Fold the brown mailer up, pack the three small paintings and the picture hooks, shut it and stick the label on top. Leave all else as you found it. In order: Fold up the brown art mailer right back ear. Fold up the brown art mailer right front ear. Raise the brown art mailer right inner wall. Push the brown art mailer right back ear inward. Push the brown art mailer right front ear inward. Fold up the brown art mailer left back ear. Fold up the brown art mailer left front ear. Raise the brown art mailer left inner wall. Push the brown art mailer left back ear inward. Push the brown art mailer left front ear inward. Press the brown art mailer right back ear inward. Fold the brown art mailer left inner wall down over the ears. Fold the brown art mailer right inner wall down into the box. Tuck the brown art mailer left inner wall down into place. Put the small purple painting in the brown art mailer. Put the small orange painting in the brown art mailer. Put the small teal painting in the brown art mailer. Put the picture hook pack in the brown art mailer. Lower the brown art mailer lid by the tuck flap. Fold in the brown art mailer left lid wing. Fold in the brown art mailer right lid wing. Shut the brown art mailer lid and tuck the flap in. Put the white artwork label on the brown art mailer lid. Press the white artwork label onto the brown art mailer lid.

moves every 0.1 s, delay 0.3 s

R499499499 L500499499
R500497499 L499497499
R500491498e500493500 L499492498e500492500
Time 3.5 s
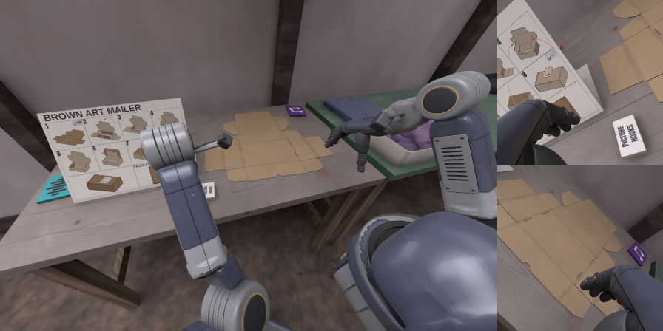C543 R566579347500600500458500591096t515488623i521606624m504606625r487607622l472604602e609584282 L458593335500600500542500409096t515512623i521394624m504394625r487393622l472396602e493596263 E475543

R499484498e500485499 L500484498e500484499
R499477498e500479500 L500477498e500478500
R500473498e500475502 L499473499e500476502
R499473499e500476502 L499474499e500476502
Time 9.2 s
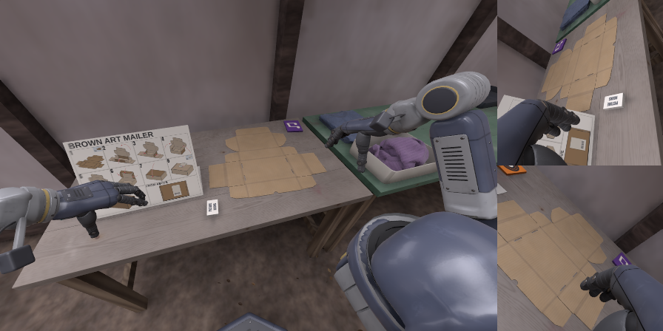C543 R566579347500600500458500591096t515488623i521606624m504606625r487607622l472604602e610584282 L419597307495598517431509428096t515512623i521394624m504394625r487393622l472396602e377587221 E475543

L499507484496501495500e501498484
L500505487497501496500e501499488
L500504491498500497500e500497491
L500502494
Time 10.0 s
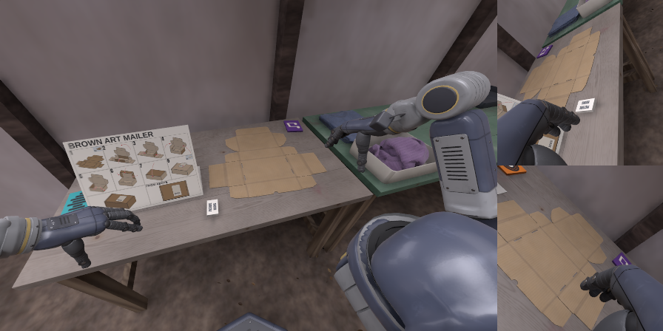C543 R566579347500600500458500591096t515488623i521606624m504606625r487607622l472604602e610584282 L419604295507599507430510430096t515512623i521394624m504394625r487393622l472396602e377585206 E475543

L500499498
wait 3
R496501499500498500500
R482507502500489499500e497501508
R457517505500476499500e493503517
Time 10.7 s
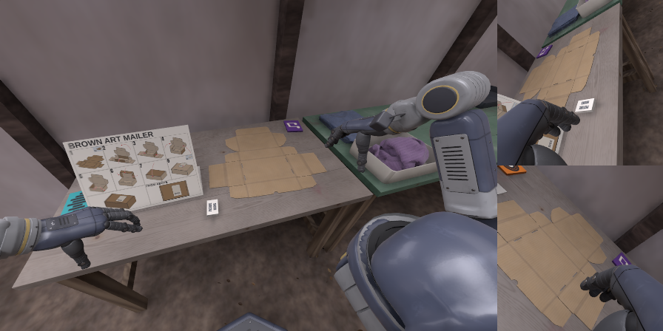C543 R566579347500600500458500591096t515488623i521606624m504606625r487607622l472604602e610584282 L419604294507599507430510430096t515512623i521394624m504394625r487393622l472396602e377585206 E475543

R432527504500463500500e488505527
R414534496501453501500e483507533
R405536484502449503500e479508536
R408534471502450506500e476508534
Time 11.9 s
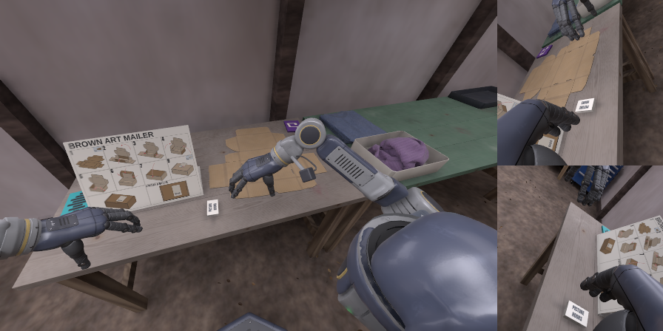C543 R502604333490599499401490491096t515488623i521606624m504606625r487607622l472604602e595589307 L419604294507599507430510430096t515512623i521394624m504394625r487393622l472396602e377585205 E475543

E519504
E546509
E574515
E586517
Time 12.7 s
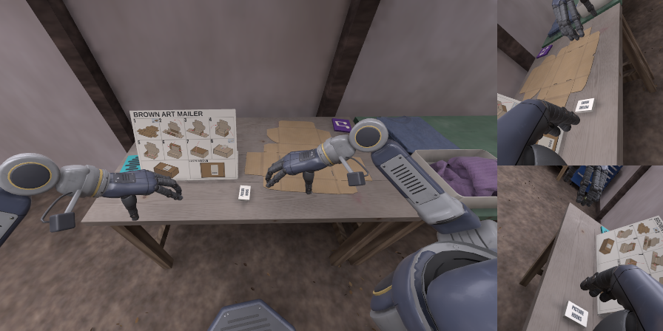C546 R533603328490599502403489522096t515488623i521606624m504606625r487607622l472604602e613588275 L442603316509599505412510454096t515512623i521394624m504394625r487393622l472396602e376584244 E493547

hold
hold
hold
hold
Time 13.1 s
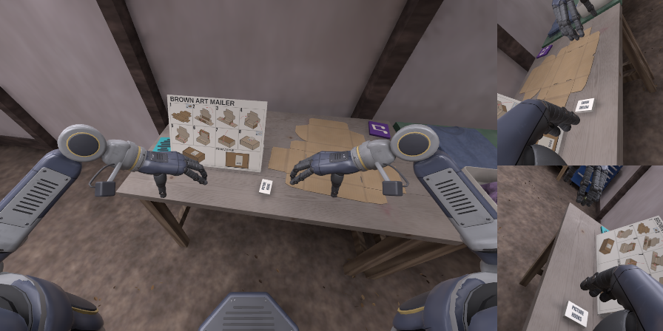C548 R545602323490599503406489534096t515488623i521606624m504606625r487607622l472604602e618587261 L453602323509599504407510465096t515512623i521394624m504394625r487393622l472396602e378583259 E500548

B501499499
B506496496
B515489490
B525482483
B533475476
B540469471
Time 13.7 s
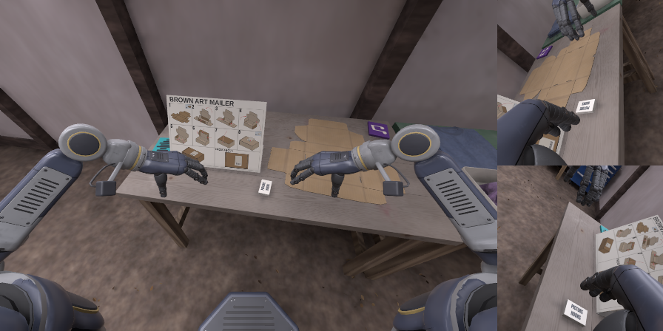C548 R546602324490599504406490534096t515488623i521606624m504606625r487607622l472604602e618587262 L453602323510599504407511465096t515512623i521394624m504394625r487393622l472396602e378583260 E500548

B546464468
B550462466
B551461464
B550461464
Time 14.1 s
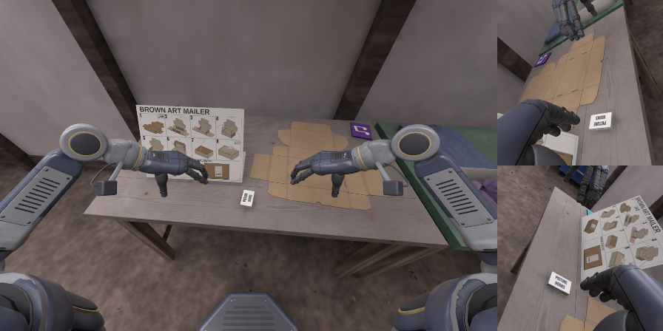C548 R546602324490599503406490534096t515488623i521606624m504606625r487607622l472604602e619587261 L454602323510599504407510465096t515512623i521394624m504394625r487393622l472396602e379583260 E500548

L500499497 B547463466
B543467469
B537472473
B529477479
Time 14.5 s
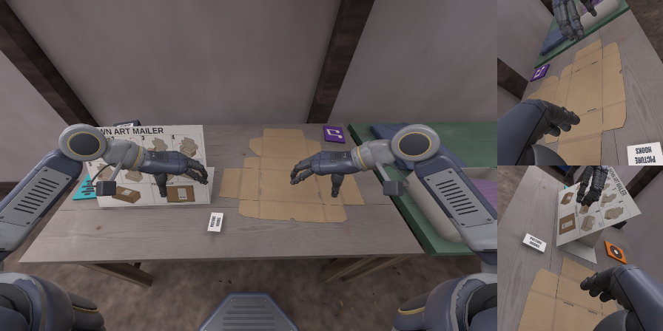C548 R545603323490599503407490534096t515488623i521606624m504606625r487607622l472604602e616587259 L453602323509599503407510465096t515512623i521394624m504394625r487393622l472396602e376583255 E500548

B520484485
B511492492
hold
hold
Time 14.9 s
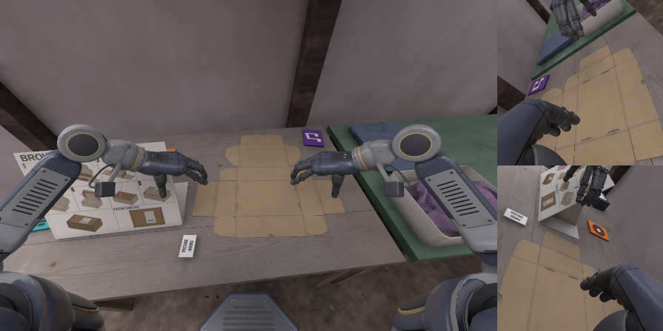C548 R545603323490599503407489534096t515488623i521606624m504606625r487607622l472604602e616587259 L453602322509600503407510465096t515512623i521394624m504394625r487393622l472396602e376583256 E500548

hold
hold
hold
hold
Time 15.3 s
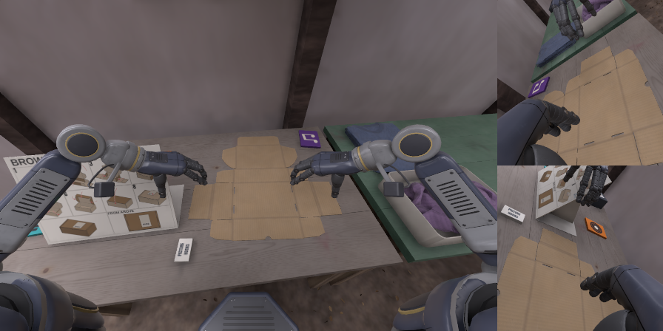C548 R545602323490599504406489534096t515488623i521606624m504606625r487607622l472604602e619587261 L453602323510599504407510465096t515512623i521394624m504394625r487393622l472396602e379583259 E500548

hold
hold
hold
hold
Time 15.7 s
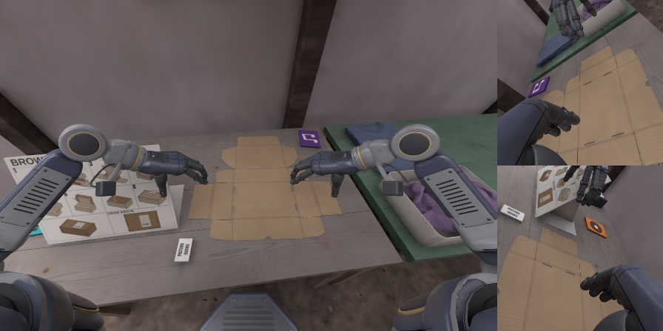C548 R545603323490599503407489534096t515488623i521606624m504606625r487607622l472604602e618587261 L453602323509599504407510465096t515512623i521394624m504394625r487393622l472396602e378583259 E500548

Lm500501500
Li498500500m500515500r500508501l500501501
Li496500500m500547485r500538496l502520507
Li495500500m501555465r502563471l505552499
Lm502543453r502555450l507563472
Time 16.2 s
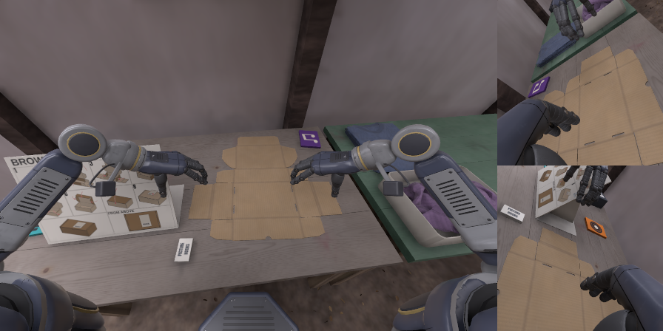C548 R545602323490599503407489534096t515488623i521606624m504606625r487607622l472604602e618587261 L453602323509599504407510465096t515512623i521394624m504394625r487393622l472396602e378583259 E500548

Li498500500m502519463r502528451l505543452
Lr501505472
Ll500500481
Lr500500497
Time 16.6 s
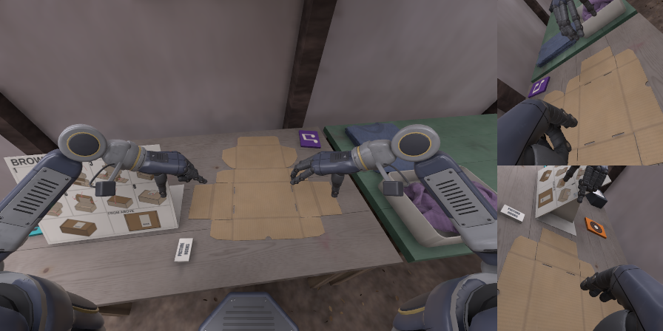C548 R545602323490599503407489534096t515488623i521606624m504606625r487607622l472604602e618587261 L453602323509599504407510465073t515512623i516396624m505454586r489459585l478457591e378583259 E500548

Rm500499500 Lr500500498l501500498
Ri498500500m500485500r500492501l500499501
Ri496500500m500453485r500462496l502480507
Ri495500500m501444465r502437471l505448499
Rm502457453r502445450l507437472
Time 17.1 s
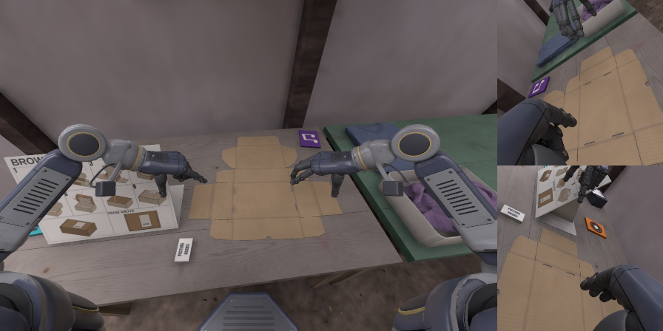C548 R545602323490599503407489534096t515488623i521606624m504606625r487607622l472604602e618587261 L453602323509599504407510465072t515512623i516395624m506457575r490460567l478461561e378583259 E500548

Ri498500500m502481463r502472451l505457452
Rr501495472
Rl500500481
Rr500501497
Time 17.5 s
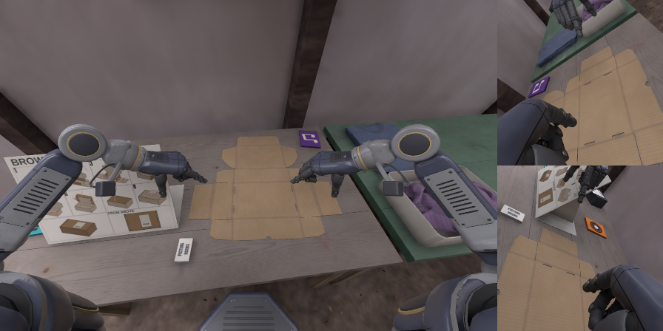C548 R545602323490599503407489534074t515488623i516605624m505549593r489545596l476554601e618587261 L453602323509599504407510465072t515512623i516395624m506457575r490460566l479461560e378583259 E500548

Rr500500498l501500498 Le504509503
Le513525507
Le520535510
Le524536512
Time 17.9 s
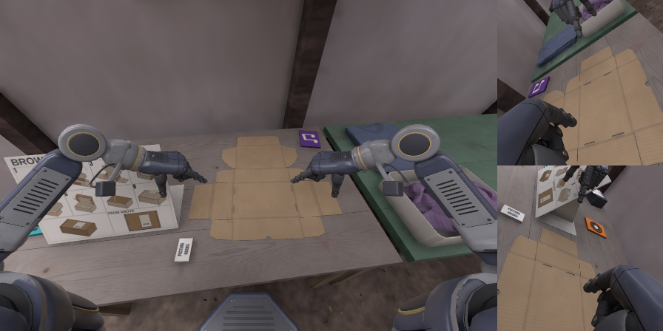C548 R545602323490599503407489534072t515488623i516605624m506543575r490540568l478539561e618587261 L453602323509599504407510465072t515512623i516395624m506457575r490460566l479461560e378583259 E500548

Le526534512
Le528530513
Le529527513
Le529524513
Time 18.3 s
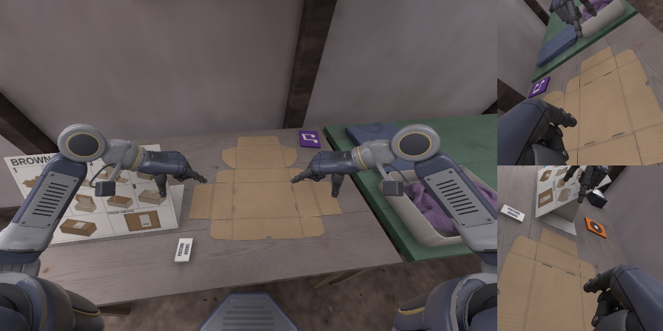C548 R545602323490599503407489534072t515488623i516606624m506543575r490540566l479539560e618587261 L453602323510599504407510465072t515512623i516394624m506457575r490460566l479461560e386596263 E500548

Le529521513
Le527517512
hold
hold
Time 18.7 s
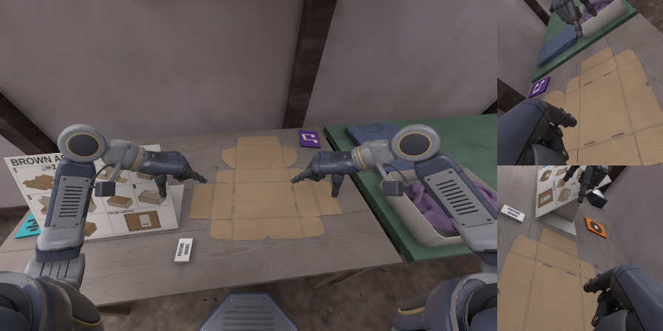C548 R545602323490599503407489534072t515488623i516606624m506543575r490540566l479539560e618587261 L453602323510599504407510465072t515512623i516394624m506457575r490460566l479461560e398609268 E500548

hold
R502503506t500505501i500495501 L505502505t500495501i500505501
R505506515t500512501i499489501 L512505511500501501500t500488501i500511501e496493506
R507510525i500488501 L519509518i500512501e498491511
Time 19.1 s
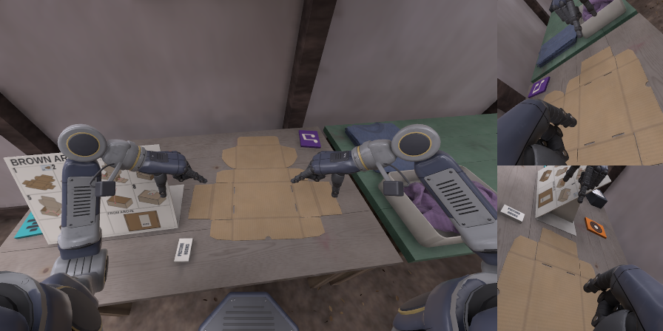C548 R545602323490599503407489534072t515488623i516606624m506543575r490540566l479539560e618587261 L453602323510599504407510465072t515512623i516394624m506457575r490460566l479461560e405613271 E500548

R510513531500499500500t500511499i500487494 L523511524499501502500t500489499i499514494
R510515533t500511494i500487488 L526511526t500489493i500513487
R510514534t500513486i501487483 L527511526500501502500t500487486i501513483
R510514533t501512484i500496492e493496520 L526511525t500488484i500503492
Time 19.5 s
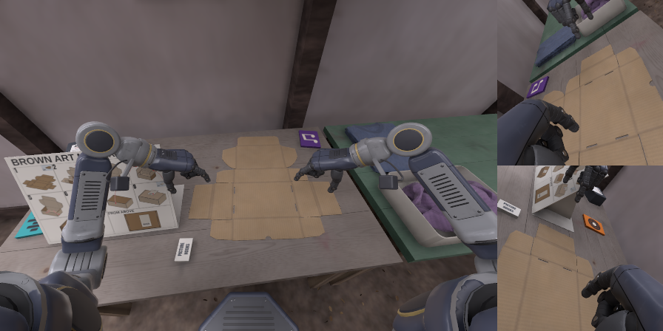C548 R547605330490599503407489534057t515498624i515595625m506543575r490540566l479539560e617588264 L458605328508600503406509466057t515502624i516405625m506457575r490460566l479461560e404611274 E500548

R511513533t500504491i501497494 L526511525500501501500t500496491i500503494
R511513533501499500500t499501497i499500500 L526512525500501502500t500499497i500500499
R510514533t499503500i500495498m500500499r500500499l500501499 L526512526501501502500t500497500i501505498m500500499r500500499l500499499
R510514533t500502497i500499498r501500500 L525511526500501501500t500498498i500501499m500500499r501500500
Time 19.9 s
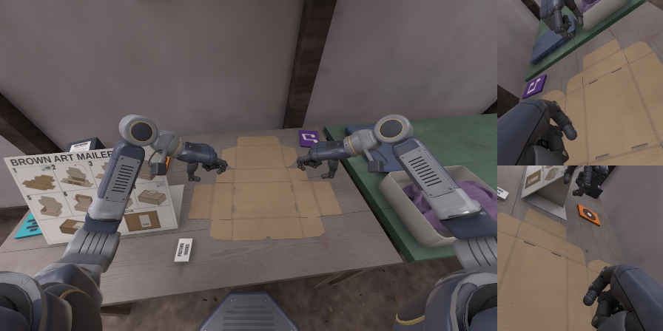C548 R552612345490599503406489533033t516513612i516579610m506543575r490540566l479539560e614587272 L469610339505600501406506468033t516487612i516421610m506457575r490460566l479461560e409608283 E500548

R510514533t500504500i500496499r500500499e487492525 L525511525500501501500t500495499i500504499m500500499r500500499
R510514533501499499500t501500498i500501499r500500501 L526511525500501502500t501500498i500499499m500500501r500500501
R510514532m500500501 L525512524500501502500t500500499i500499500m500500501
R507519525 L521517521
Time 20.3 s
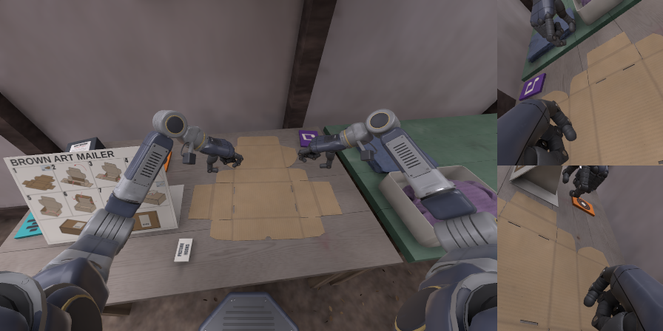C548 R556618360489599503406489532029t515516609i516577608m506543574r490540566l479539559e609586281 L480615351503600500405503469029t516484609i516423608m506457574r490460566l479461559e415604292 E500548

R505525517 L517524517
R502532508 L513529513501500500500
R499536502 L510533510
R497538499r500500499e490512502 L508536507
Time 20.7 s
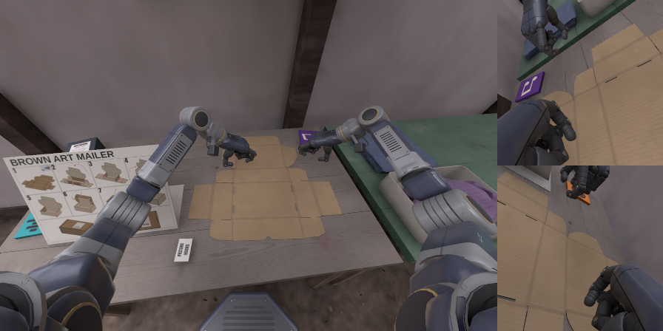C548 R560625373490599503405489531029t516516607i516577607m506543574r490540567l479540559e601584291 L491622362500600499404500471029t516483607i516423608m506457575r490460566l479460559e424599299 E500548

R496537498 L505537505
R496532498 L503536503
R497526498 L500535500
R497517499500500500500 L499528499
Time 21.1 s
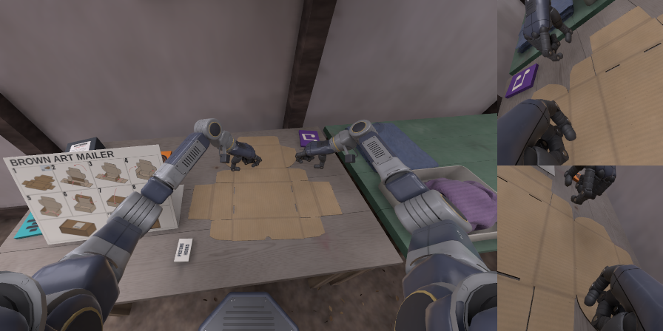C548 R561641376490599503405489531029t516516607i516577607m506543575r490540567l479540559e596589293 L496636367500600500404500471029t516483607i516423608m506457575r490460567l479460559e429602300 E500548

R498509499 L499521499
L500514499
L500509498
L499508498
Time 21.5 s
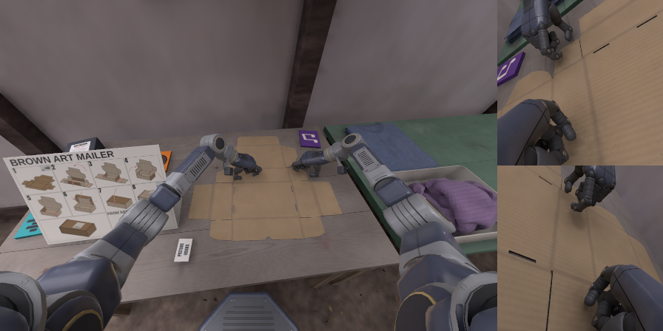C548 R560653376490599503405490531029t516516607i516577607m506543575r490540566l479540559e593593294 L497651368500600500404500471029t516483607i516423608m506457575r490460567l479460559e432606297 E500548

R499501500
Lt501501500
hold
hold
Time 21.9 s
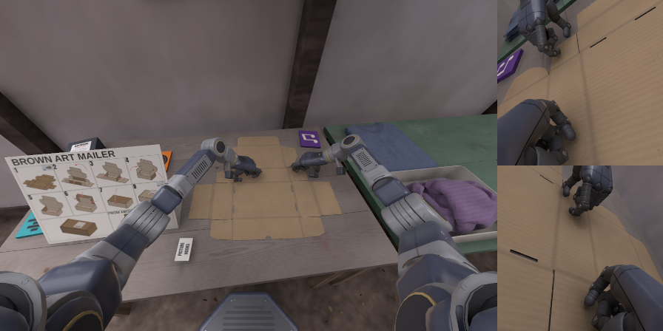C548 R560654376490599503405490531029t516516607i516577607m506543575r490540566l479540559e592593295 L497654369500600501404500471028t516483607i516422607m506457575r490460567l479460559e433607298 E500548

R495502499 L500508498
R491502499 Lt500502501
R490502499
R491502499 Li499500501
R492502499t500501500
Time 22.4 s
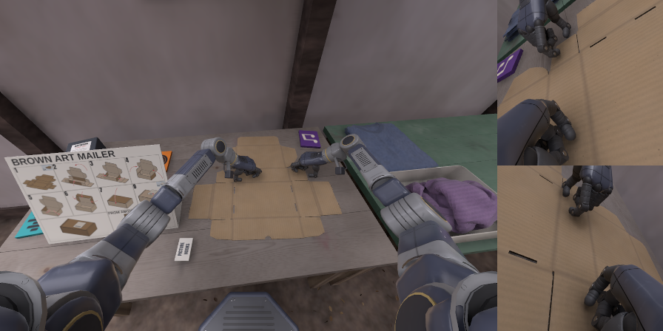C548 R559654377490599503405490531029t516516607i516577607m506543575r490540566l479540559e592593295 L497654369500600501404500471028t516483606i516423607m506457575r490460567l479460559e433607298 E500548

R493501499 Lt501501500
R493497499500500502500t501503499
R494492499501500503500t502503499 Li499498501
R493487500501500505500
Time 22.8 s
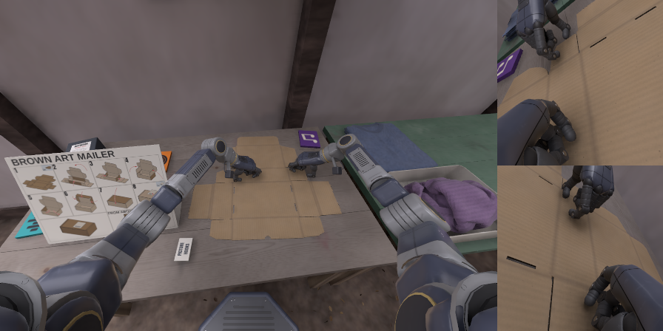C548 R556653377491600503405490531031t515515607i516577607m506543575r490540566l479540559e591594295 L497654369500600501404500471029t516484607i516424607m506457575r490460567l479460559e433606298 E500548

R492484500501500506500t502504498
R489481499502499506500t503505498e505498497
R486479499503500507500t503505497
R483480499502500508500 Li499497501
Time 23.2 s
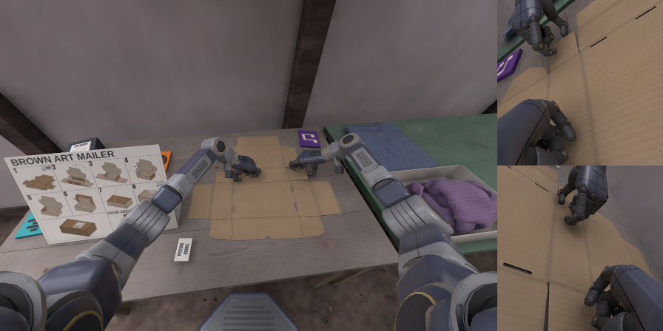C548 R556650376486599504406486531031t515514608i516577607m506543575r490540566l479540559e592594294 L497653369500600501404500471029t516484607i516424607m506457575r490460567l479460559e433606298 E500548

R483482499502500508500t503505497
R490485499
R501491499
R516505500499500499500t501499500 Li499497502
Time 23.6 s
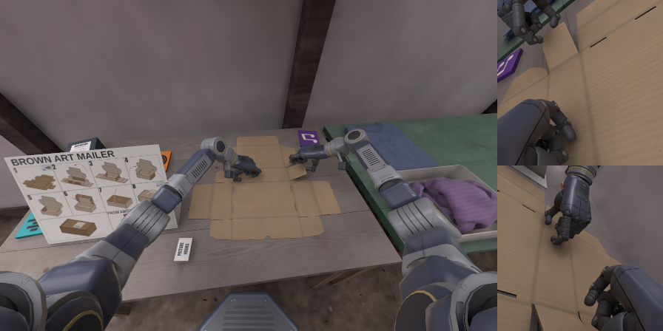C548 R553641377477597508408476530029t516517606i516577607m506543575r490540566l479540559e594594293 L496653369500600501404500471029t516484607i516423607m506457575r490460567l479460559e433606298 E500548

R524521501499500497500t499497501
R517530501499501497500t498496501
R505530500499502498500t498497501 Lt500501501
R493519500500502499500e496504500
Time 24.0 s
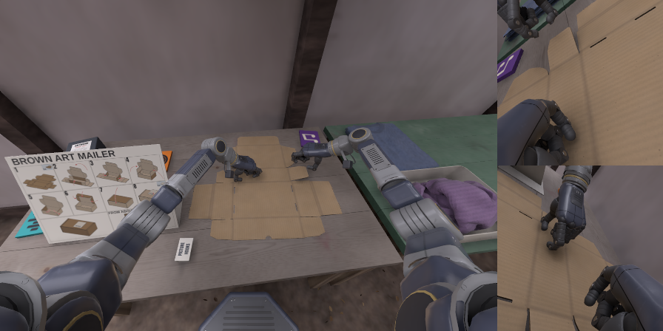C548 R556640376476597508408475530026t518520605i516577607m506543575r490540566l479540559e596593292 L497653369500600501404500471029t516483607i516423607m506457575r490460567l479460559e433606298 E500548

R486507500500502499500
R482501500500504499500
R480498500500505500500
R482489500501504502500
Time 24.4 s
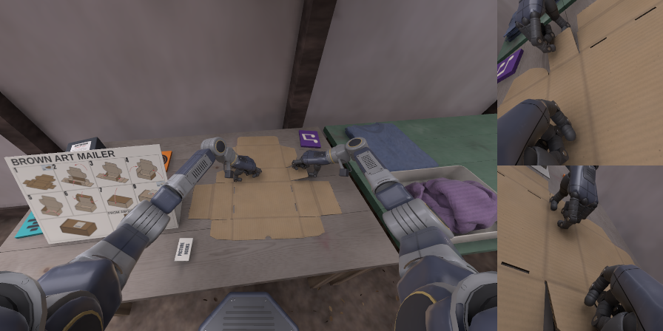C548 R557651377478597507408477532029t516517607i516577607m506543575r490540566l479540559e593595293 L497653369500600501404500471029t516484607i516423608m506457575r490460567l479460559e433607298 E500548

R484481500502504503500 Lt500501500
R482479500502506504500
R478482500501507503500
R474489501500508500500
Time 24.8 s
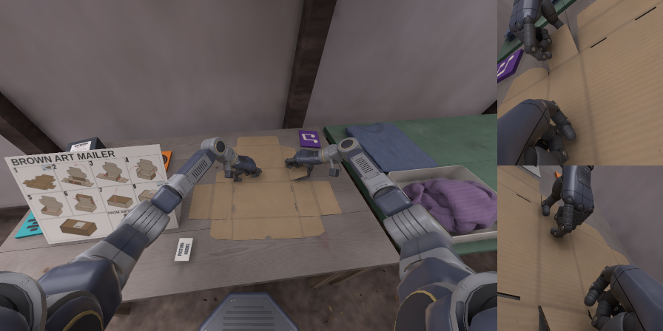C548 R550648377478597510411476538029t516516607i516577607m506543575r490540566l479540559e594598290 L497653369500600501404500471029t516484607i516423608m506457575r490460567l479460559e433607298 E500548

R471497501499509498500e500499501
R470505501497511497500
R470515502496513496500t503505498 Li499496501
R476522503496513496500t505505499m500499499r500499501
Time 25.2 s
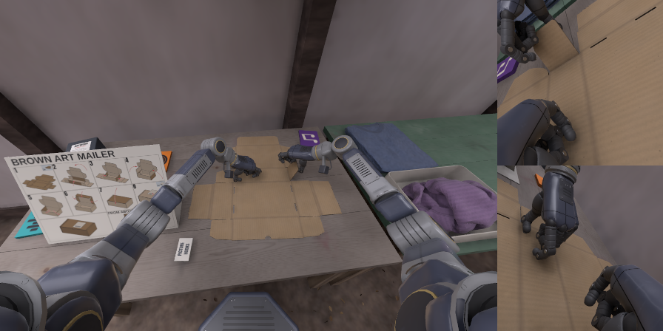C548 R540641378478597513416474547032t514513608i516577607m506543575r490541566l479540559e595600287 L497653369500600501404500470029t516484607i516423608m506457575r490460567l479460559e433607298 E500548

R480529504496512498500t509507498
R487532505496510499500t511509498m500495495
R493524504497506500500t508506498m500497498
R498510500m500499500 Lt501501501i499499502
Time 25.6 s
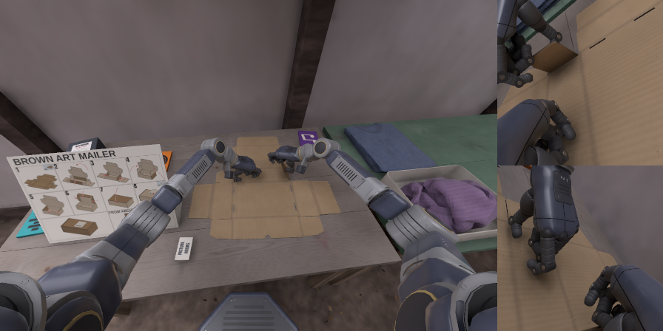C548 R530643379488598512423483561036t508511608i516578607m506548577r490540566l479540559e595598291 L497654370500600501404501471030t514483607i516421607m506457575r490460567l479460559e433607299 E500548

R500502498m500501501
R502493498501498501500t502500500
R507481499501496501500t501498500e509492499
R516472500501495501500t499497501e513487500 Li500500501
